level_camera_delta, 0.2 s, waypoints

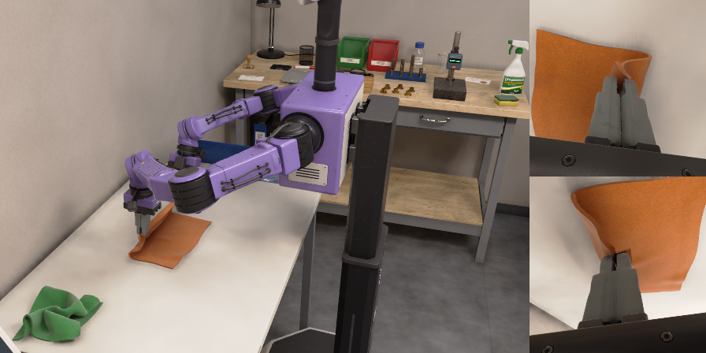R -268 908 1638, -19 90 -38, 94 6 -33, 2. L -341 907 1406, -7 100 2, -95 -7 30, 5. Base. Camera 1159, 1 46 89, 100 -2 0

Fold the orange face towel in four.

R531522493499499497498 L531521492499500497495 B500500500
